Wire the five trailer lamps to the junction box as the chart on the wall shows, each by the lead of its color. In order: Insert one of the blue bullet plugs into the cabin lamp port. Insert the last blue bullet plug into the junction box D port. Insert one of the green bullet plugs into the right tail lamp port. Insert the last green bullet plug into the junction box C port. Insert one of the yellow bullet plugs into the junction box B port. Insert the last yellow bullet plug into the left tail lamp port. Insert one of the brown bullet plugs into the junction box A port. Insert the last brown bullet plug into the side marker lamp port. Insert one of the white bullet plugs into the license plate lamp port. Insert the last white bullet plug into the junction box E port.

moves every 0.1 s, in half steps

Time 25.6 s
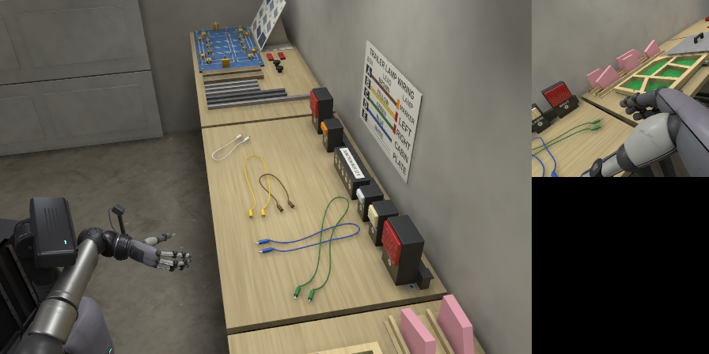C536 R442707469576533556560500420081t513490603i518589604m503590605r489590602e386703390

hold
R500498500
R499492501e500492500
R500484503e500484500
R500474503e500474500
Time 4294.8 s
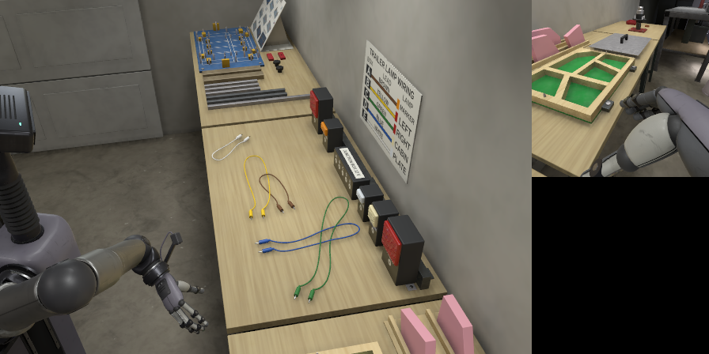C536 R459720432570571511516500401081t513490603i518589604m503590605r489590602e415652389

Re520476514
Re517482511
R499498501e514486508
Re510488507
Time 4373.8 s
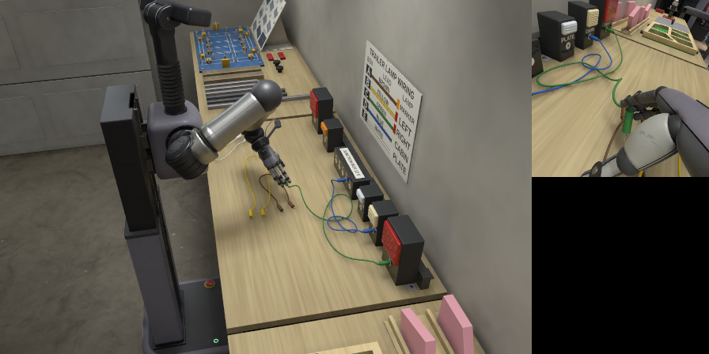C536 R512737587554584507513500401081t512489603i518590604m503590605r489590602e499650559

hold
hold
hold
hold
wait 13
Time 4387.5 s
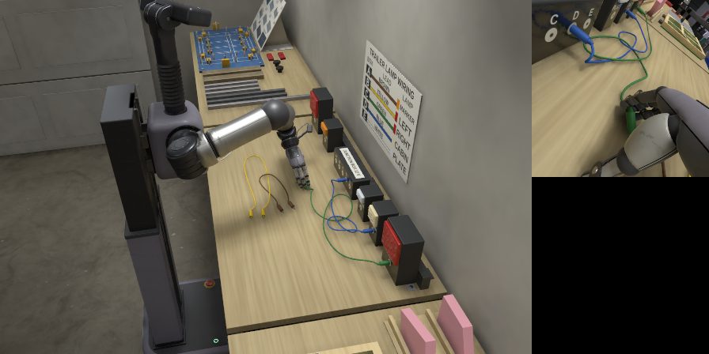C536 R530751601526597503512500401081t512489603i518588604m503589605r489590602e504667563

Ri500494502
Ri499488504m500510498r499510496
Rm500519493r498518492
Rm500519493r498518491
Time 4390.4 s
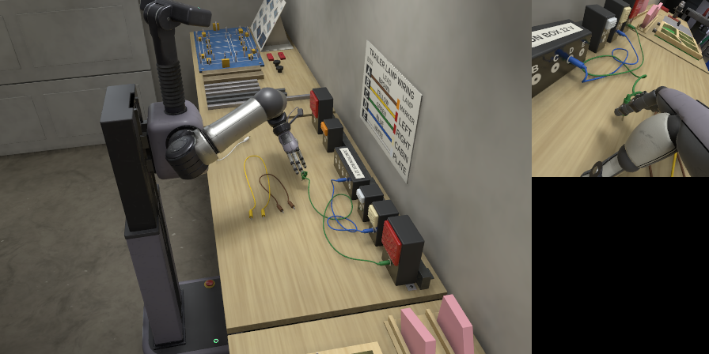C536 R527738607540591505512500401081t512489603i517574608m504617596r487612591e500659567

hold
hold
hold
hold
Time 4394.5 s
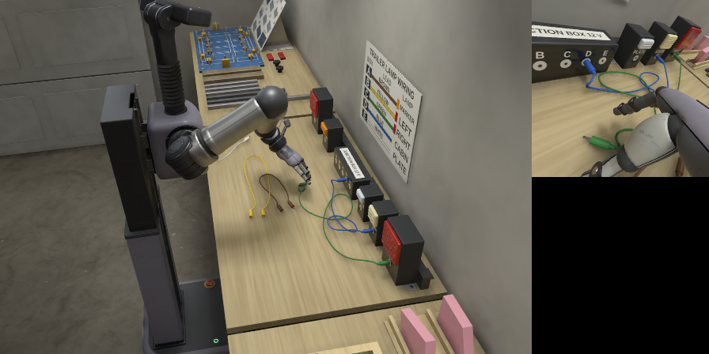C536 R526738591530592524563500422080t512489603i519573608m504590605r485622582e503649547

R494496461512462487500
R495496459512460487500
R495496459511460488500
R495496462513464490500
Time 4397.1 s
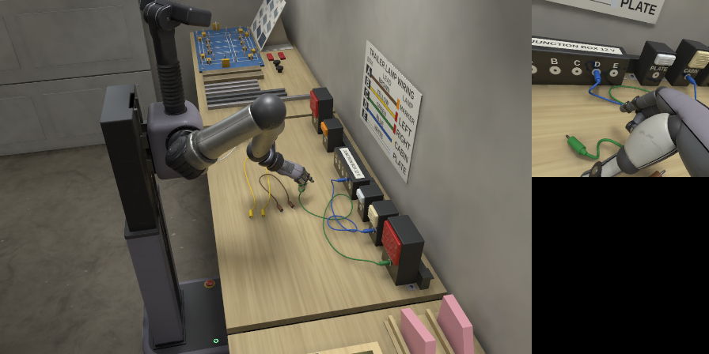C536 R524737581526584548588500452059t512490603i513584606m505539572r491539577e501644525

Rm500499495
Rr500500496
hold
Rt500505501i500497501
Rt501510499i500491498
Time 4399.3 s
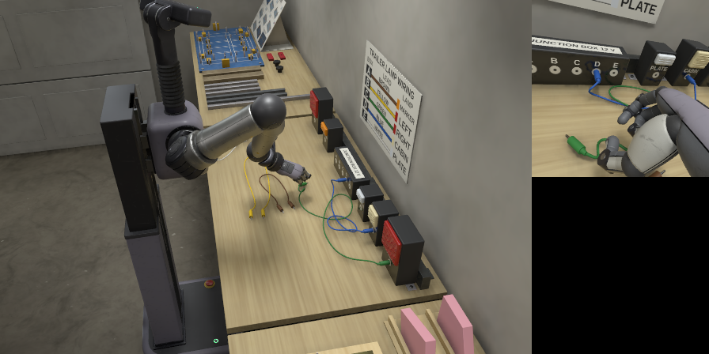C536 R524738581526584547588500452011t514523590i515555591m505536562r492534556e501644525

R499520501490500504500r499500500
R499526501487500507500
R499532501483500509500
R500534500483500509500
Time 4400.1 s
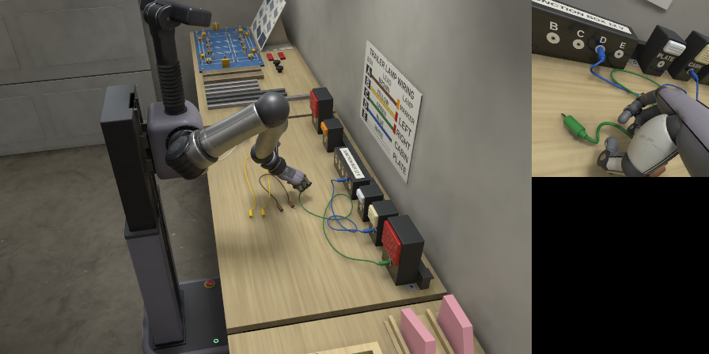C536 R524746580519592535588500452012t514522591i515557592m505537563r491534556e503647534

hold
hold
R499498504500504500500
R499498510500510500500
R500496520500520500500
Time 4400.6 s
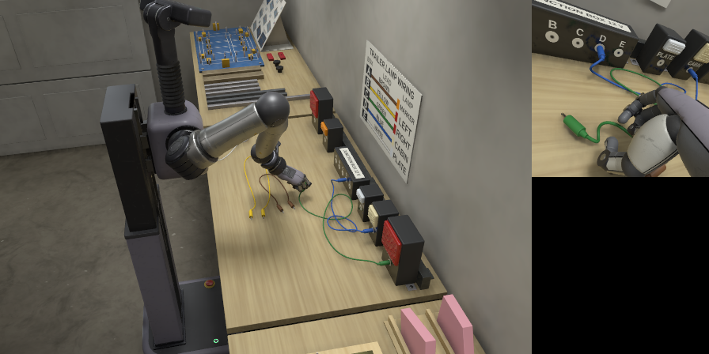C536 R524747581519592534587500450012t514522591i515557592m505537563r491534556e503647535

R502496527499530499500
R504504537499536499500
R508514541500536500500
R511528535500524500500
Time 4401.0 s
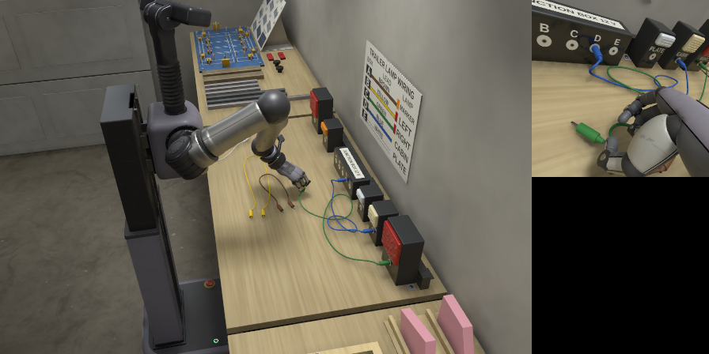C536 R525747586526592529575500434012t514522591i515557592m505537563r491534556e504650543

R512538525500512500500
R510536515
R507528510
R503516506
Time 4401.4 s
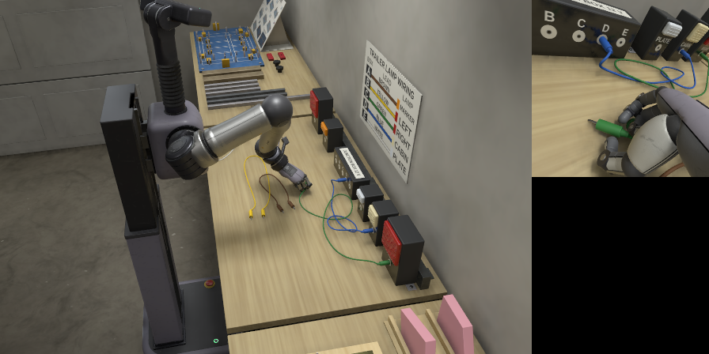C536 R527753590527592528572500430012t514522591i515557592m505537563r491534556e506656548

Rm500500499
hold
hold
R499498501500502500500
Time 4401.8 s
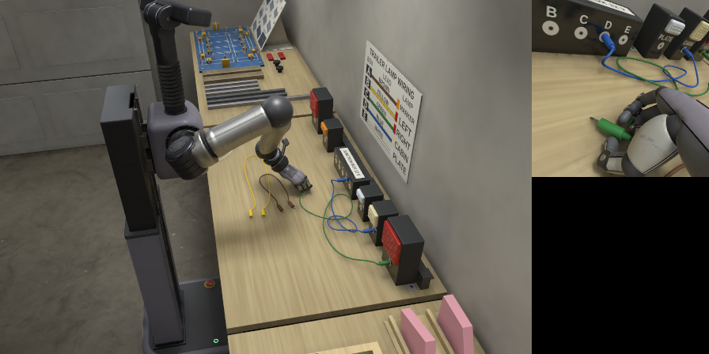C536 R528754590527592528572500430012t514522591i515557592m505537562r491534556e506657549

R499496504500506500500m501500500
R500496506499510501500
R499496507499512501500
R499498507499510501500
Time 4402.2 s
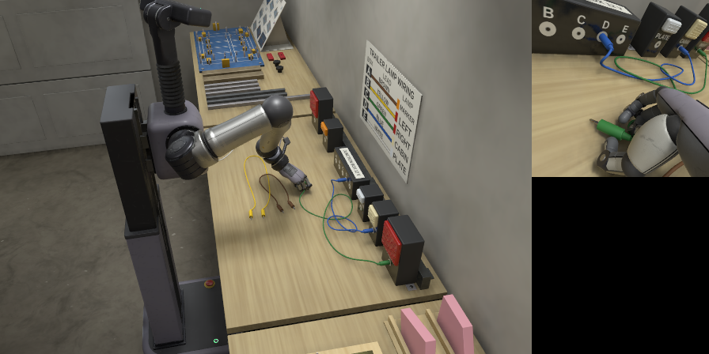C536 R528754590528592526569500428012t514522591i515557592m506537562r491534556e506657550

R499498507499508501500m500499500
hold
Rm499499500
Rm499500500
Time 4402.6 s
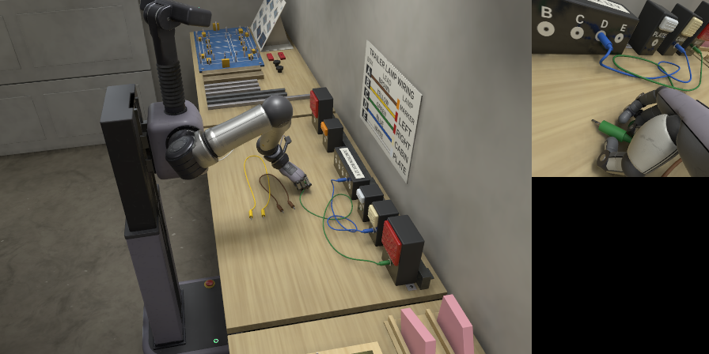C536 R528754591528593524566500425012t514522591i515557592m506536562r491534556e506658551

hold
hold
R499498501t500505500i500495500
R497498503
R496498504i500495500
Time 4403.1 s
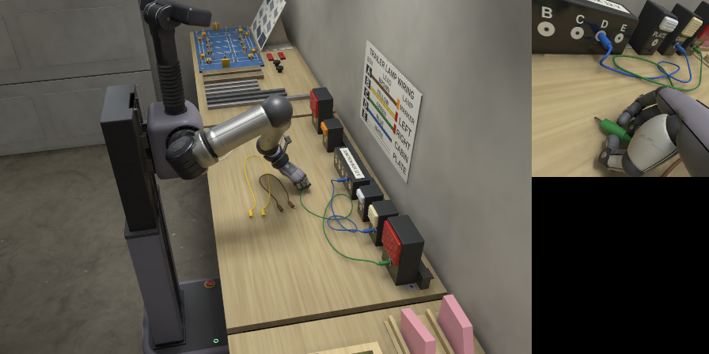C536 R527754591528593524566500425007t514525591i515553592m505536562r491534556e506658551

R497498503t500501500i501494500
R499496501t500497499
R499492501i501494499
R499490501i501494499
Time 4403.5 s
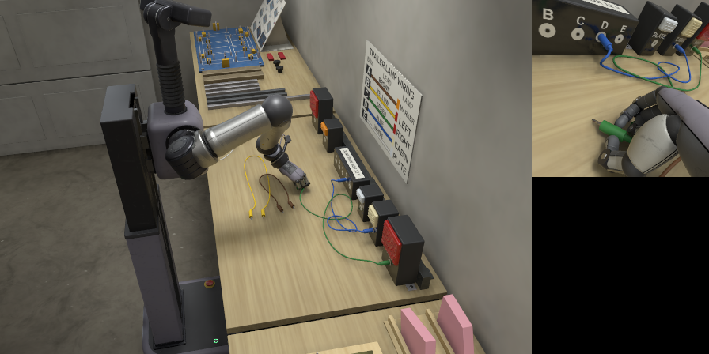C536 R527753592528593524566500425006t514524591i516548592m505536562r491534556e506658551

R499490501i500495499
R500492500t500501500i500499500
Rt501511496i502491494m500500499r500500499
Rt502521490i504483487m500500497r500500497
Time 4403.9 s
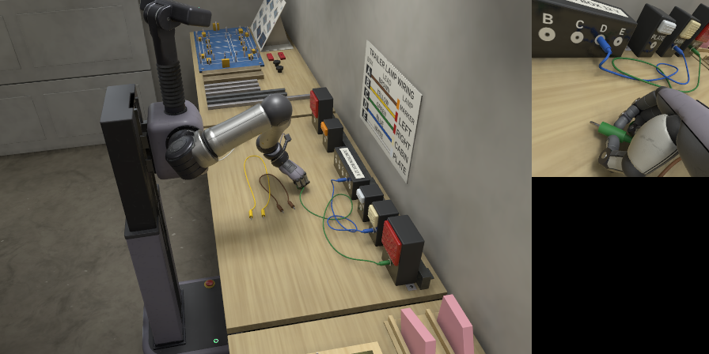C536 R527752592528593524566500425003t514525590i516544591m505536562r491534555e505657550

Rt504526485i506479481
Rm500500497
Ri506478481m500500497r500500498
Rt504524484r500500498
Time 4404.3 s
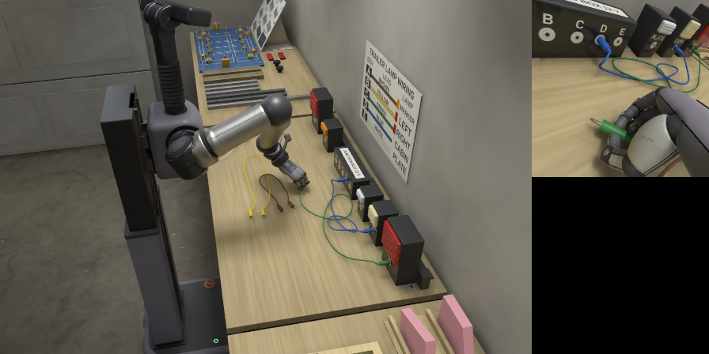C536 R527752592528593524566500425001t514527590i516545592m505536558r491534552e505657550

Rm500500497r500500498
Ri506477480r500500498
R497498500
R497494500i506477479m500500498r500501498
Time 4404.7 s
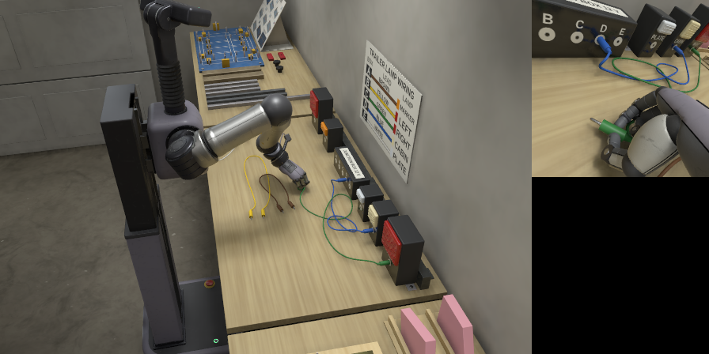C536 R527752592528593524566500425001t514527590i516545592m505536555r491534550e505657550

R499486501
R499470501
R503454500501506499500m500501499r500501498
R514444500504520496500
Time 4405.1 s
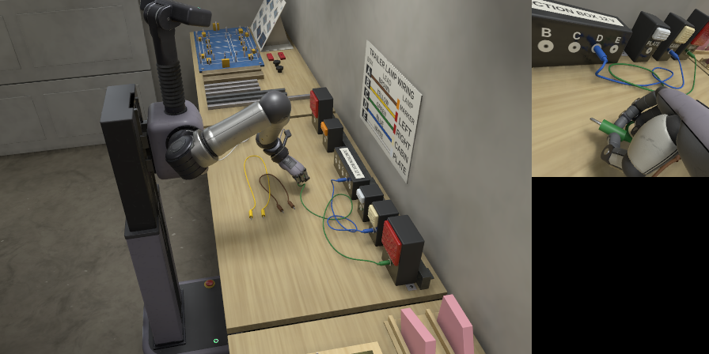C536 R527748592529593524565500424001t514527590i516545592m505537554r491535548e505654549

R527444501505536491500
R541462503508552489500
R550482506510562484500
R560502507507564481500
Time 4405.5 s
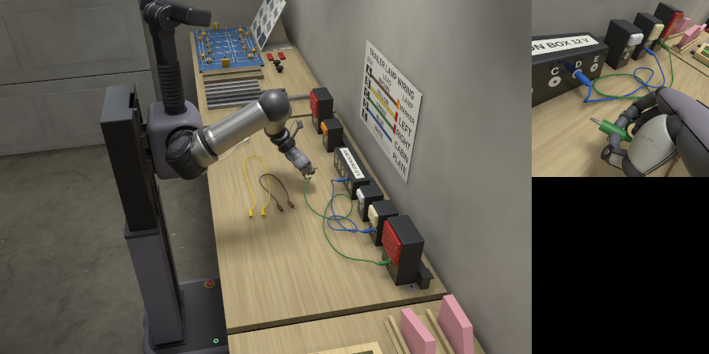C536 R536740592543589518537501407002t514527590i516545592m505537553r491536547e504653550

R565514507505558483500
R572526509504542487500
R571532510503526491500
R557530507
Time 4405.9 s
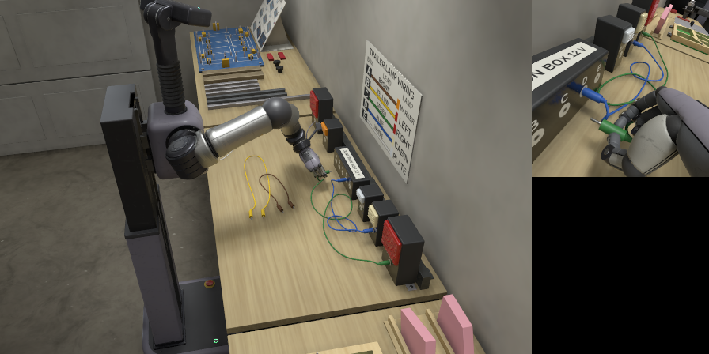C536 R549745593552585507513500401002t514527590i516545592m505537553r491536547e505662557

R535522506
R517510503
hold
hold
Rt504525482i506476478r500501500
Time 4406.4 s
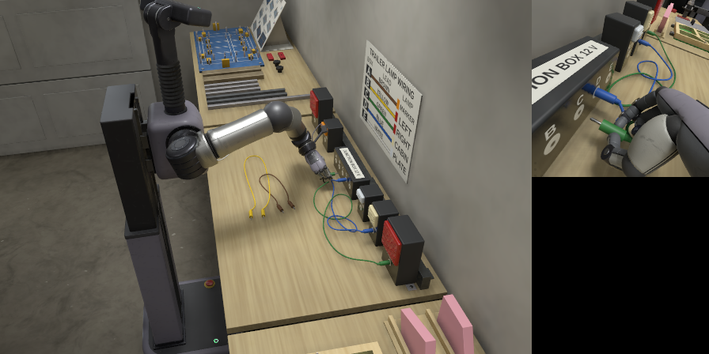C536 R552747594552585507513500401002t514527590i516545592m505537553r491536547e506666559

hold
hold
hold
hold
R500498500500502503500
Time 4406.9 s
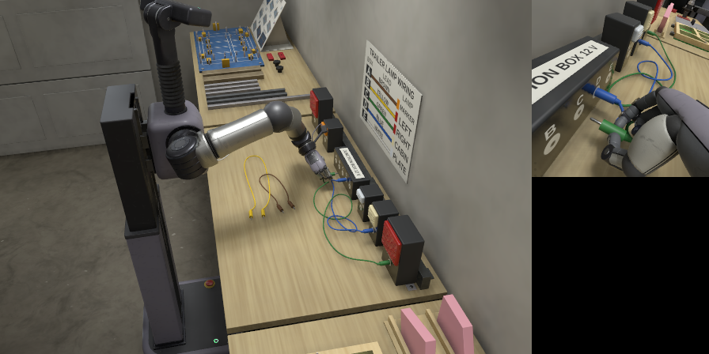C536 R552747594552585507513500401001t514527591i516545592m505537553r491536547e506666559

R501496501499502507500
R506496503497502511500
R509494503499502513500
R510496501499502510500
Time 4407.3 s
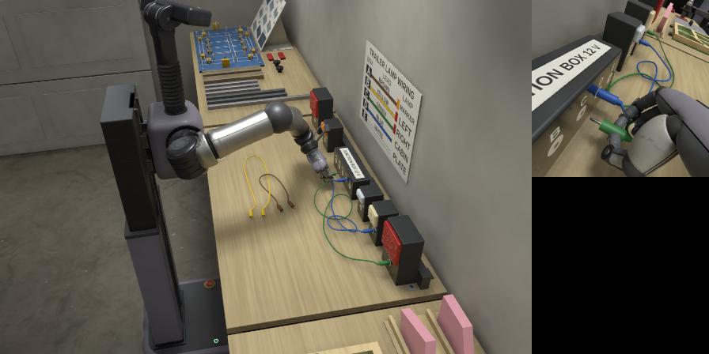C536 R553747594548587506512500401001t514527590i516545592m505537553r491536547e506667558

R510496501499502507500
R511498503
R511498503
R509498503
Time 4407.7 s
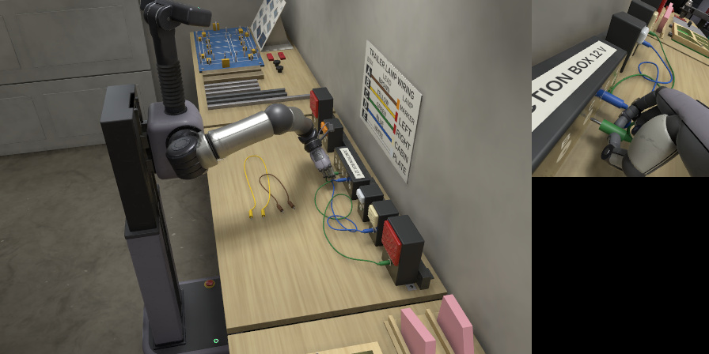C536 R555747594545589505511500401001t514527590i516545592m505537553r491536547e506669559

R507498501
R506498503
R506498503
R504498501
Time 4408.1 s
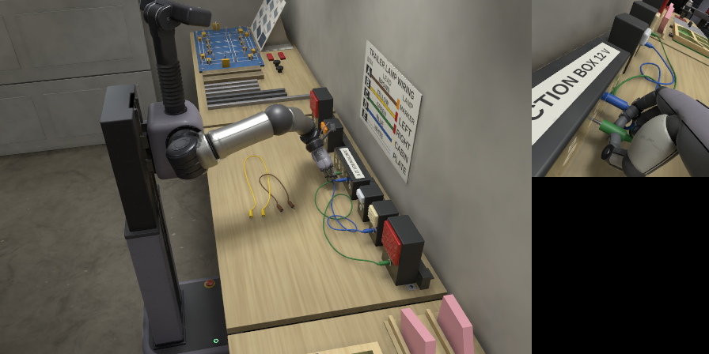C536 R556746594545589505511500401001t514527590i516545592m505537553r491536547e506669559

hold
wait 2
R494498500
R486498497
R480498498
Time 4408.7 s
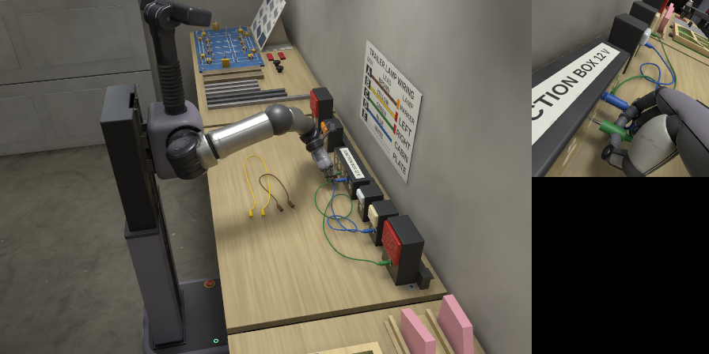C536 R556746594545589505511500401001t514527590i516545593m505537553r491536547e506669559

R483498497
R487500499
hold
hold
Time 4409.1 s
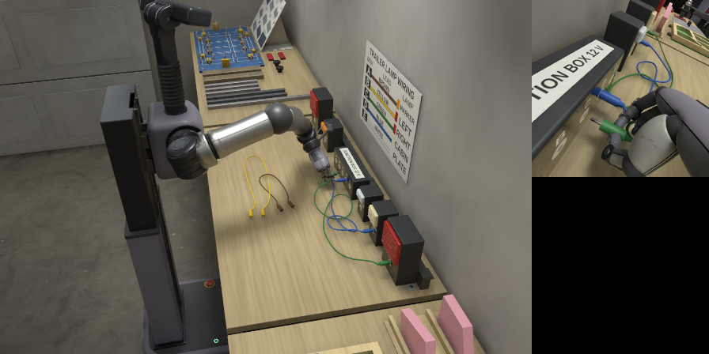C536 R554747594545589505511500401001t514527590i516545593m505537553r491536547e506668558

hold
hold
hold
hold
R499498499
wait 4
R500496503
R503494506500502497500
R507494507
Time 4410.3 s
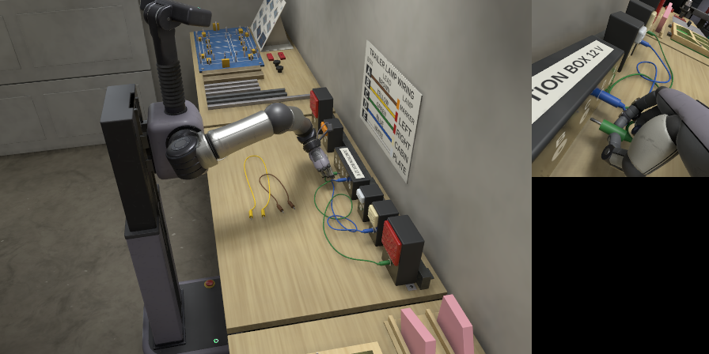C536 R554746594545589505510500401001t514527590i516545593m505537553r491536547e506668559

R510496504
R510498504
R509498503
R506498503
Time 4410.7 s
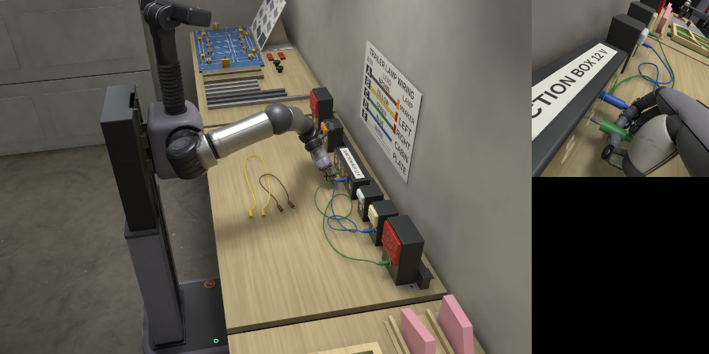C536 R555746595546589504510500400001t514528590i516545593m505537553r491536547e506669559

R507496501
R507498501
hold
hold
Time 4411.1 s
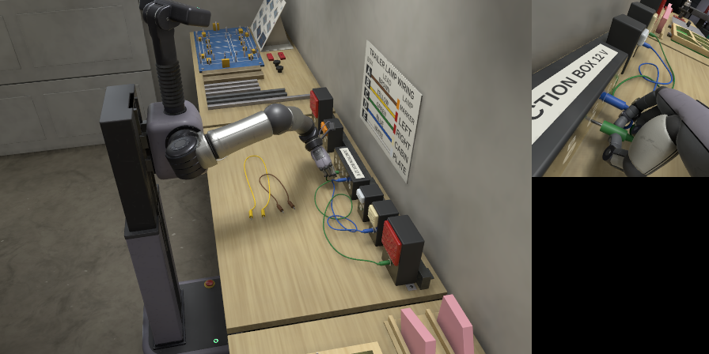C536 R556746595546589504510500400001t513528590i516545593m505537553r491536547e506669560

hold
hold
R499498499
R491498497
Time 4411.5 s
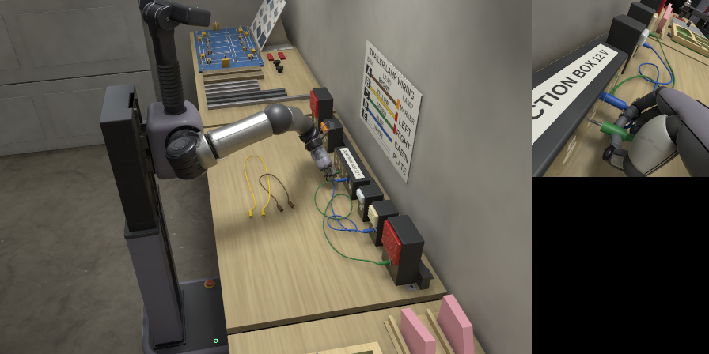C536 R556746595546589504510500400001t513528590i516545593m505537553r491536547e506669560

R486500497
R484500499
R487498499
hold
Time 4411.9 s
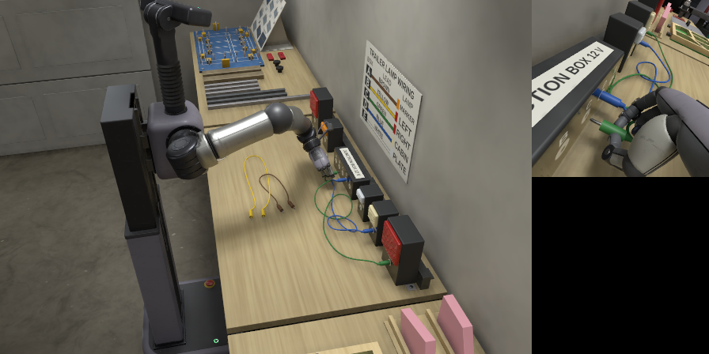C536 R554746594546589505510500400001t514527591i516545593m505537553r491536547e506668559

hold
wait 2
R501502499
R506504497
R508506497500500497500
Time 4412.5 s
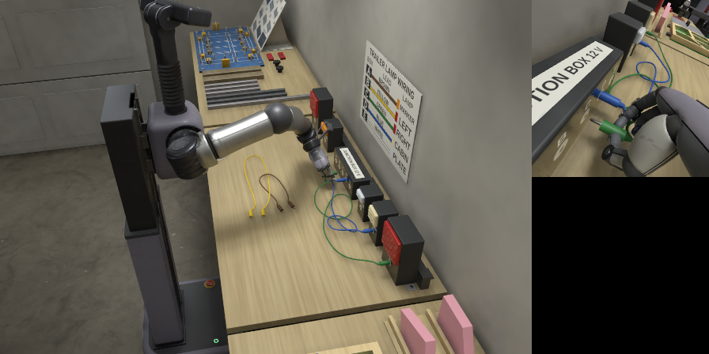C536 R554746594546589504510500400001t514527591i516545593m505537553r491536547e506668559

R510504498
R510500501
R509498503
R506498503
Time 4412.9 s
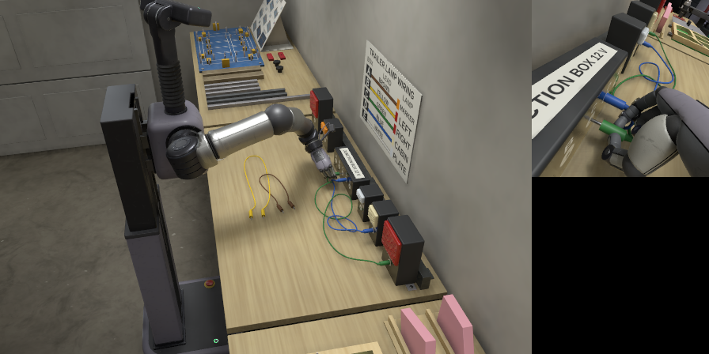C536 R556747594547588504510500400001t514527591i516545593m505537553r491536547e506669559

R504498501
R504498501
hold
hold
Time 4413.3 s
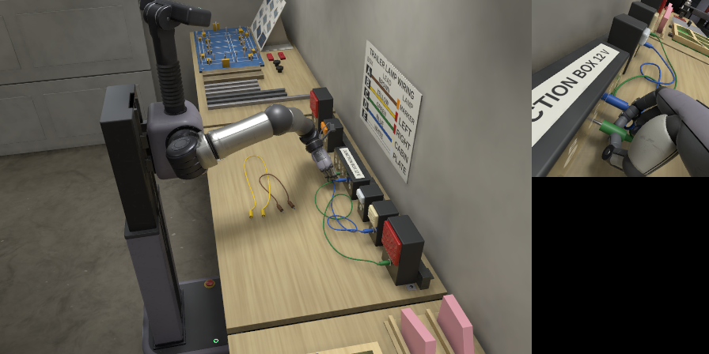C536 R556747594547588504510500400001t513528591i516545593m505537553r491536547e506669559

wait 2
R493500499
R486500497
R482498496
R483498497
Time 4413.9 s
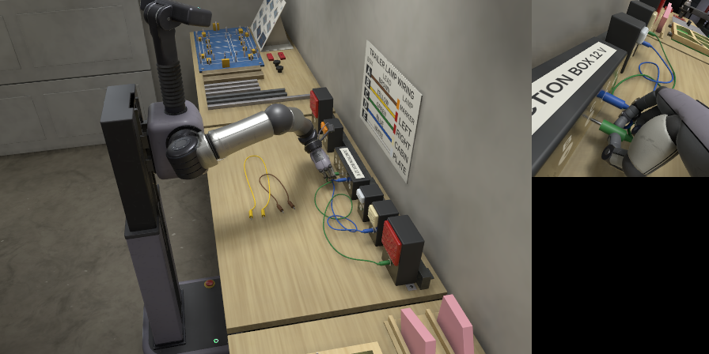C536 R555747594547588505510500400001t514527591i516545593m505537553r491536547e506669559

hold
hold
R497498500
hold
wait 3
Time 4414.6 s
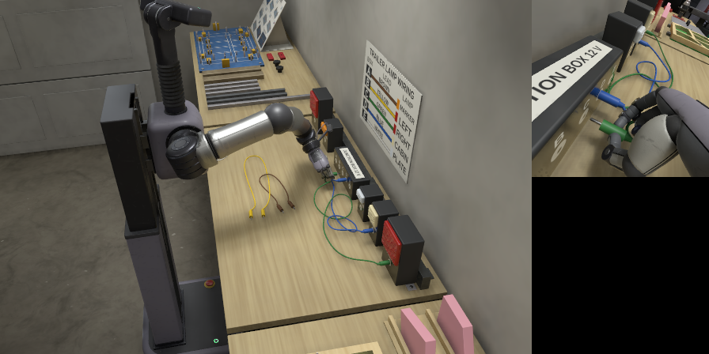C536 R554747594547588504510500400001t514527591i516545593m505537553r491536547e506668559

R493500499
R487500499500502497500
R480500498501502496500
R476498496501500496500
